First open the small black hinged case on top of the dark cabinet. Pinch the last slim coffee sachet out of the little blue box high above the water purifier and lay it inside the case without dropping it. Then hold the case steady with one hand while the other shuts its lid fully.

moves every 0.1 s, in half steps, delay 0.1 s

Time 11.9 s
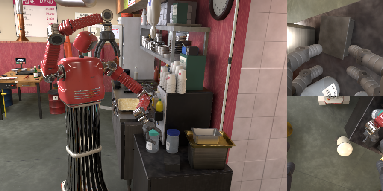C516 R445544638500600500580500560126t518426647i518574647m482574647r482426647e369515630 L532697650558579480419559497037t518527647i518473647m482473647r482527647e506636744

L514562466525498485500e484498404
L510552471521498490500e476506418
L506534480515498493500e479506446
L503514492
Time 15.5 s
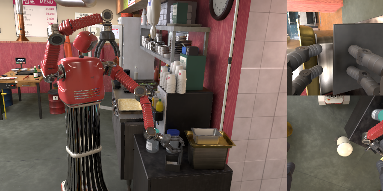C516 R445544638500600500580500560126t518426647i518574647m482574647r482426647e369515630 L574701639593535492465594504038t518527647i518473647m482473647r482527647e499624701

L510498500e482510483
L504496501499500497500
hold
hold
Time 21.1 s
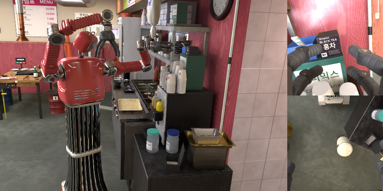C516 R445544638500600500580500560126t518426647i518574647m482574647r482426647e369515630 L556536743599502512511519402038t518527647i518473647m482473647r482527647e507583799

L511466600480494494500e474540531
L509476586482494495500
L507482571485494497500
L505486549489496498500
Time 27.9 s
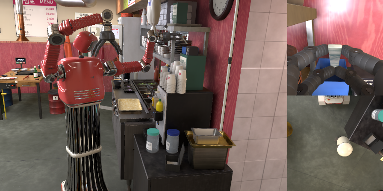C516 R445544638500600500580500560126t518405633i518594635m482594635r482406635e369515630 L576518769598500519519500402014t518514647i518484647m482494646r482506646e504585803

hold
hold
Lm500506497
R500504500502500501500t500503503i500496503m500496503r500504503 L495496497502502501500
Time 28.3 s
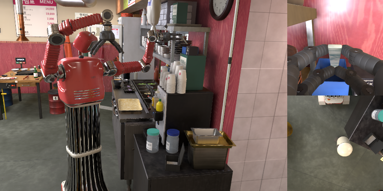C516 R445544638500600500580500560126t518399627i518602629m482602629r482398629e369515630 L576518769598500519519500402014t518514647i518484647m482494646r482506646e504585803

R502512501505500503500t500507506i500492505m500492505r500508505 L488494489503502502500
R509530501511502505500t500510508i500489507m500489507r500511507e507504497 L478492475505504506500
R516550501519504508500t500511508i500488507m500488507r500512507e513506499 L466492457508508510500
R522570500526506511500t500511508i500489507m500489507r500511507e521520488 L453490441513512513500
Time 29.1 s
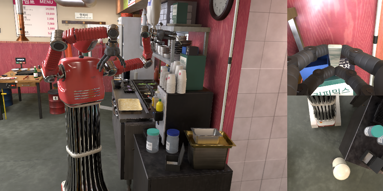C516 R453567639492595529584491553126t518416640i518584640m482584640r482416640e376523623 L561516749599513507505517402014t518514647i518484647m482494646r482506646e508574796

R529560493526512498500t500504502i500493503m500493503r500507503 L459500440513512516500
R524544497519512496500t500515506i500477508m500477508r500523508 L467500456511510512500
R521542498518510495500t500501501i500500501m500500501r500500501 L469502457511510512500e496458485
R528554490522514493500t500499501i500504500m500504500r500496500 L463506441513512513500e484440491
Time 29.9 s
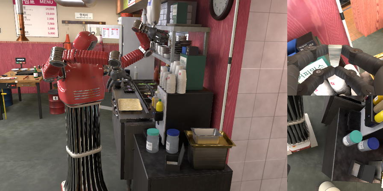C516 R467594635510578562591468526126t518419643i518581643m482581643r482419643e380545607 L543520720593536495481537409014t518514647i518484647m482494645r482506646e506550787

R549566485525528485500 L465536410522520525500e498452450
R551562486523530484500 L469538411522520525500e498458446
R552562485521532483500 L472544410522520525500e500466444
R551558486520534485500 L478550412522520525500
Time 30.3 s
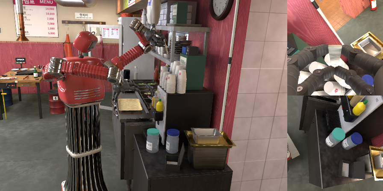C516 R479607632531564570590456501126t518418642i518582642m482582642r482418642e379559601 L536529701584553490462546420014t518514647i518484647m482494645r482506646e505539777

R551554489519534486500 L483554415522520525500
R551550489516534487500 L488558422522520525500
R552548492516534487500 L490562423522520525500
R549546495517534490500 L494566423522520525500
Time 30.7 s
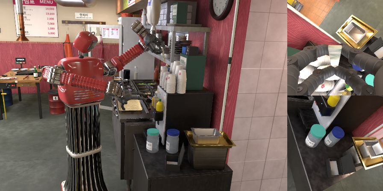C516 R491619629554551567582449473126t518418642i518582642m482582642r482418642e378572597 L532542683572569490443550435014t518514647i518484647m482494645r482506646e506535764

R551544496517536490500 L500570425522520525500
R550540498517536490500 L505574429520518524500e500492444
R549538502516536491500 L508576432520518524500e497490444
R547534506517536492500 L508576435521520522500e501502438
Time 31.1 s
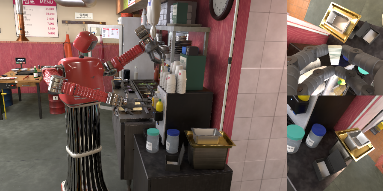C516 R502628628573539557568449448126t518418642i518582642m482582642r482418642e379584596 L532558667557582494427548451014t518514647i518484647m482494645r482506646e507534751

R546532507519536494500 L511580437521520522500
R545530509519536494500 L518584442520518524500
R545526512519534494500 L520584446522518525500
R544524518521534495500 L522586447522520525500
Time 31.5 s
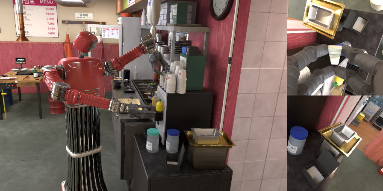C516 R512635628587528541550454426126t518418642i518582642m482582642r482418642e382595598 L535575654542591501414540469014t518514647i518484647m482494645r482506646e508536737

R540520520522534496500 L522586450520520524500
R538518526522534496500 L524588454522520525500
R535516527522532496500e517578539 L527584458523520523500
R533514533525532495500e518588548 L524584461523520523500
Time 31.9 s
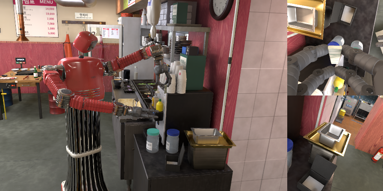C516 R521640632595521523529466410126t518418642i518582642m482582642r482418642e386607603 L539594644526596512405527488014t518514647i518484647m482494645r482506646e509546720

R530512535525532495500 L525580466522520525500
R527506538526530494500 L521566476519518522500
R525504541528528495500 L519552484516514519500
R521500541525526495500e516580583 L511532491512510511500
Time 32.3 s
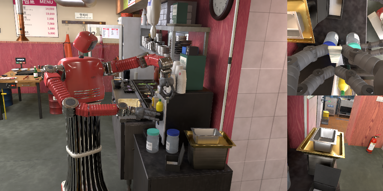C516 R528642638599515505507484402126t518418642i518582642m482582642r482418642e390625615 L544610638512596524401511504014t518514647i518484647m482494645r482506646e504558700

R516500537522522496500e514572585 L505520493507508507500
R510500528517518497500e510550567 L503508499503504502500
R506498519509512497500
R502496511505506496500
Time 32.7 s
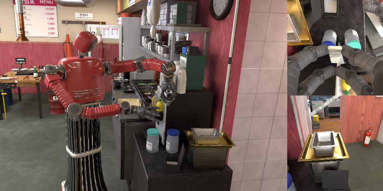C516 R531643645599513492493498400126t518418642i518582642m482582642r482418642e393638630 L545615637508595529401506509014t518514647i518484647m482494645r482506646e499565690

R499498504 L499496502500500500500
hold
R499496502500500500500
L499496502
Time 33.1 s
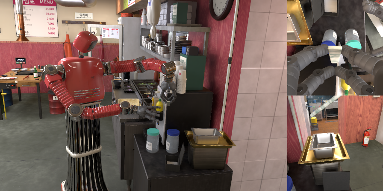C516 R532643645599512491491500400126t518418642i518582642m482582642r482418642e393640633 L545615637508595529401506509014t518514647i518484647m482494645r482506646e499565690

R499498504 L499498502
R499506504e501508498 L497504501e498510496
R499514502e501518498 L499514502e499520497
R498524499e499526497 L499522502e503528499
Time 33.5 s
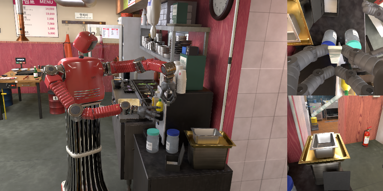C516 R532644646599512491491500400126t518418642i518582642m482582642r482418642e393640634 L545616637508595529401506509014t518514647i518484647m482494645r482506646e498566690

R500526500e501532498 L499528502e505532503
R499534502e501540498 L499534502e505540503
R498542503e500548500 L499542502e508546503
R499550502e499552502 L499550502e509548504
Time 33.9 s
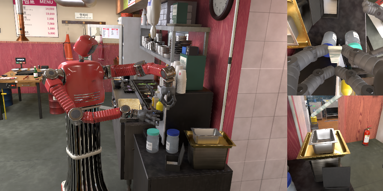C516 R532651645599512491491500400126t518418642i518582642m482582642r482418642e393647633 L545623636508595529401506509014t518514647i518484647m482494645r482506646e499573690

R499556502e499556504 L499556502e513552506
R499552502e499554502 L499550502500500500500e511550505
R499544502e501550498 L498544503e509548504
R497542501e501548498 L499542502e509546504
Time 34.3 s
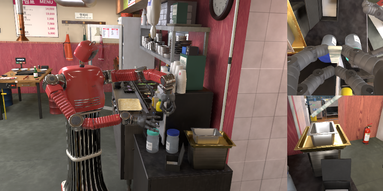C516 R532663645599512491491500400126t518418642i518582642m482582642r482418642e393658633 L546635636508595529401506509014t518514647i518484647m482494645r482506646e501583691

R499538502e499546497 L499540502e508542503
R499538502e501546498 L499538502e508542503
R499542502e501548498 L499540502e509544504
R499546502e501548498 L499544502e511546505
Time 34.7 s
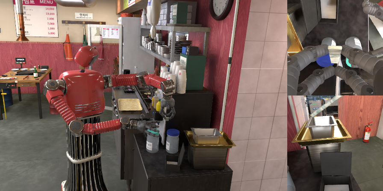C516 R532672645599512491491500400126t518418642i518582642m482582642r482418642e393668633 L546644636508595529401505509014t518514647i518484647m482494645r482506646e503592692

R499542502e501546496 L499542502e509544504
R499538502e501546496 L499540502e509544504
R499538502e501548498 L499540502e509544504
R499540502e501548498 L497540501e511544502
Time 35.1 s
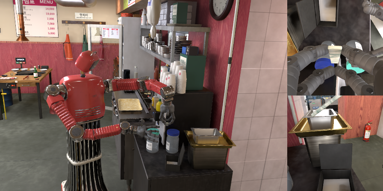C516 R532682645599512491491500400126t518418642i518582642m482582642r482418642e394678632 L546654636508595529401506509014t518514647i518484647m482494645r482506646e506602693

R499538502e501546496 L499538502e511544502
R497540501e501546496 L499540502e512544503
R499542502502500501500e501548498 L498540503502500501500e512544503
R499540502e502548497 L499538502e511542502
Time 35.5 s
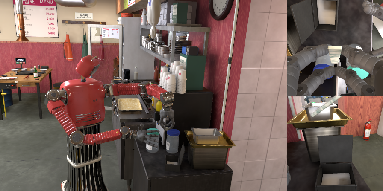C516 R532691645599512491491500400126t518418642i518582642m482582642r482418642e394688631 L546663636508595529401505509014t518514647i518484647m482494645r482506646e508611694

R499536502e502546494 L499538502e512542503
R499540502e501548496 L499540502e514544507
R499538502e502548497 L499538502e514544507
R499540502e502550497 L499540502e514544505
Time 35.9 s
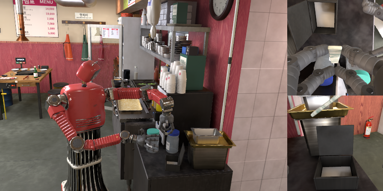C516 R532700645599513491491501400126t518418642i518582642m482582642r482418642e394698631 L546672636508595530401505509014t518514647i518484647m482494645r482506646e511620695

R500540500e502550494 L499540502e514544505
R499542502e502552494 L499540502e515548506
R499540502e502552494 L499542502e515548506
R499540502e501552496 L497542501e515548506
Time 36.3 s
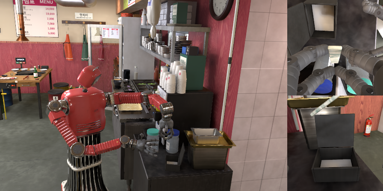C516 R532709645599513491491501400126t518418642i518582642m482582642r482418642e395708629 L546681636507595530401505509014t518514647i518484647m482494645r482506646e513629696

R497542501e501552496 L499542502e515548506
R499538502e502548494 L500536500e515544506
R499540502e503550495 L499538502e515548506
R500540500e503552495 L499540502e515548506
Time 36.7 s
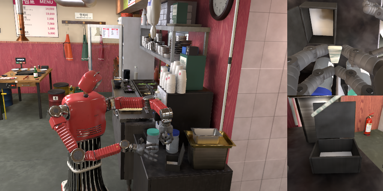C516 R532718645599513491491501400126t518418642i518582642m482582642r482418642e395719628 L545690636508595530401505509014t518514647i518484647m482494645r482506646e517639697

R500536500e503550492 L499538502e515548506
R499532502498500499500e504548491 L497532501e515548506
R499524502e505542489 L499522502498500499500e514540505
R499516502e503532492 L498514503e511530505
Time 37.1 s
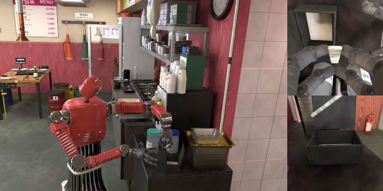C516 R532726645599512491491500400126t518418642i518582642m482582642r482418642e396729627 L545698636508595530401505509014t518514647i518484647m482494645r482506646e520649698

R499508502e502520497 L498508503e508522503
hold
L499500502
R499498502
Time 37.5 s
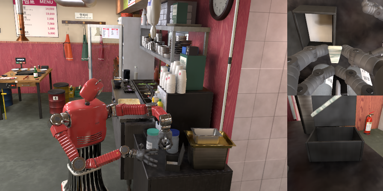C516 R532727645599512491491500400126t518418642i518582642m482582642r482418642e397734625 L545699637508595529401506509014t518514647i518484647m482494645r482506646e522653699

hold
hold
L503506502
L508516503
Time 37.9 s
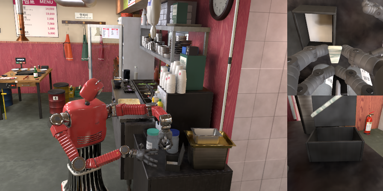C516 R532728645599512491491500400126t518418642i518582642m482582642r482418642e397734626 L545700637508595529401505509014t518514647i518484647m482494645r482506646e522653699

L517526504e501502503
L519530504e498492503
Re503490485 L513520502
Re506476470
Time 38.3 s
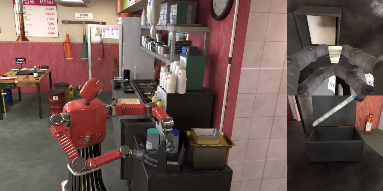C516 R532728645599512491491500400126t518418642i518582642m482582642r482418642e397734626 L549705637508595529401505509014t518514647i518484647m482494645r482506646e522653699

Re508468464 L499498502498500499500
Re509466465
R502500501e508472474 L503502502
R506504499e508490496 L512518501
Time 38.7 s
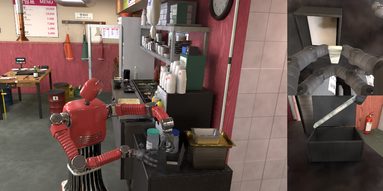C516 R532728645599512491491500400126t518418642i518582642m482582642r482418642e398728619 L549706637508595529401506509014t518514647i518484647m482494645r482506646e522653699

R516510499e509504516 L518532502
R529520500e515506527 L521538505
R537524499 L522538503
R537524499 L522538503
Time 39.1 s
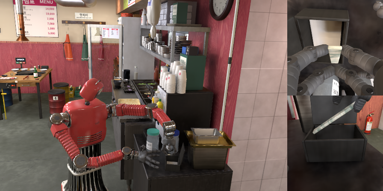C516 R536731645599512491491500400126t518418642i518582642m482582642r482418642e401727621 L553713637508595529401506509014t518514647i518484647m482494645r482506646e522656699

R537520499 L521536505
R534516499 L521536505497502501500
R533512498 L521536502
R531508497 L519534501
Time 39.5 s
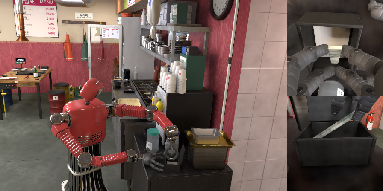C516 R544736644599512491491500400126t518418642i518582642m482582642r482418642e406726628 L558721638508596528401505510014t518514647i518484647m482494645r482506646e522661698

R527502499 L513532499t500493497i500507497
R522498500 L507528497
R514498500 L501524496
L499518494
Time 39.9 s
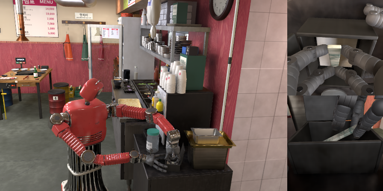C516 R550737644599512491491500400126t518418642i518582642m482582642r482418642e411724633 L560728637508596528401505510014t518513646i518484646m482494645r482506646e522665696

L498514496
L499512497
L500508500
L500504500
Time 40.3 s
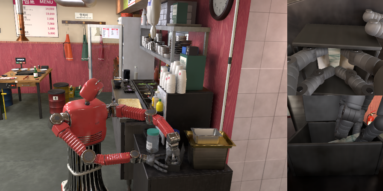C516 R550737644599512491491500400126t518418642i518582642m482582642r482418642e411724634 L560732636508596528401505510014t518513646i518483646m482494645r482506646e521667694

Lt500497499i500505499m500504499r500496499
Lt500499500i500501500m500501500r500499500
Lt500501500i500499500m500499500r500501500
hold
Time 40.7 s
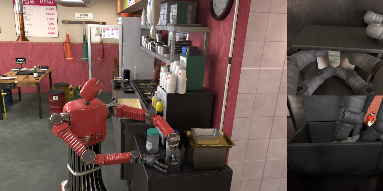C516 R550737644599512491491500400126t518418642i518582642m482582642r482418642e411724634 L560732636508596528401505510015t518514647i518483647m482493646r482507646e521667694

L499496502t500501499i500499499m500499499r500501499
Lt500501500i500499500m500499500r500501500
Lt500504500i500496500m500496500r500504500
Lt500506500i500494500m500491500r500509500
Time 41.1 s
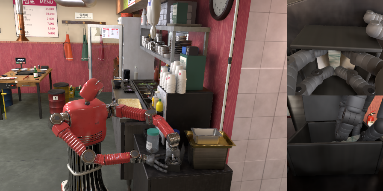C516 R550737644599512491491500400126t518418642i518582642m482582642r482418642e411724634 L560732636508596528401505510019t518516646i518481646m482492646r482508646e521667694

Lt500504500m500490500r500511500
Li500495500m500492501r500509501
Lt500502501i500494501m500495501
Lt500503501i500494501
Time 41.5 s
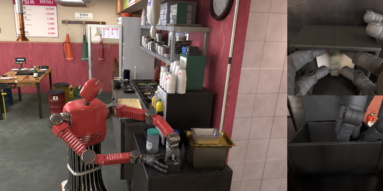C516 R550737644599512491491500400126t518418642i518582642m482582642r482418642e411724634 L560732636508596528401505510024t518519646i518479646m482482646r482518646e521667694

Li500493501
Lt500504501
L497494501i500493501
L497488501i500492501
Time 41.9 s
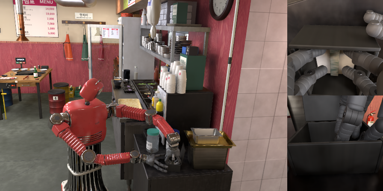C516 R550737644599512491491500400126t518418642i518582642m482582642r482418642e411724634 L560732636508596528401505510024t518519646i518479646m482480646r482519647e521667694

L499480502t500508501i500489501m500496500r500505500
L499470502t500511500i500486500m500493500r500508500
L496462502t500509500i500487500
L492454502t500501500i500496500e500470500
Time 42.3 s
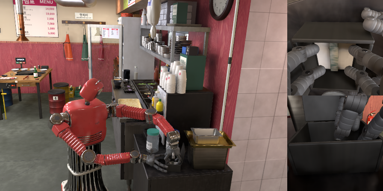C516 R550737644599512491491500400126t518418642i518582642m482582642r482418642e411724634 L560728636508596528401505510046t518529647i518467647m482476647r482524647e521666694

L492454502i500505500m500498500e499472502
L493462503t500497500i500508500
L496478502i500507500
Li500505500
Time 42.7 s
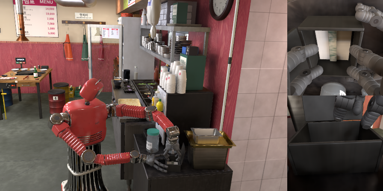C516 R550737644599512491491500400126t518418642i518582642m482582642r482418642e411724634 L559720636508596527401505510043t518528647i518469647m482473647r482527647e521660695

hold
L499496502
hold
hold
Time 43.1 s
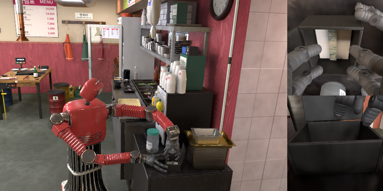C516 R550737644599512491491500400126t518418642i518582642m482582642r482418642e411724634 L559720636508596528401505510039t518528647i518472647m482473647r482527647e521660695

hold
R499494502
hold
R500494500
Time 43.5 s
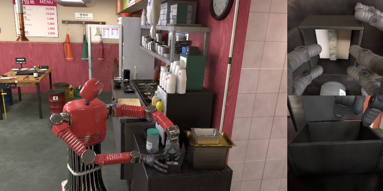C516 R550736644599512491491500400126t518418642i518582642m482582642r482418642e411724634 L559720636508596528401505510039t518528647i518472647m482473647r482527647e521660695

hold
hold
R503496499498498499500t500504502i500499500m500499500r500501500 L500492500501500496500
R504496498497494501500t500508504i500496503m500496503r500504503 L503486499501500491500
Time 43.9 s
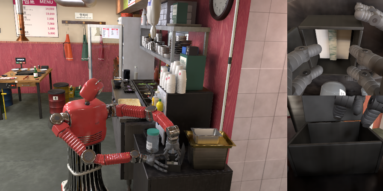C516 R550736644599512491491500400126t518418642i518582642m482582642r482418642e411724634 L559720636508596528401506510039t518528647i518472647m482473647r482527647e521660695

R504496498t500510504i500493505m500493505r500507505e503498499 L504478498503502485500
R500496500500498500500t500511502i500490504m500490504r500510504e501502503 L507472497504504476500
Rt500506501i500488503m500488503r500512503 L508466496504504469500
Rt500492497i500498501m500488501r500512501 L511458495505506465500
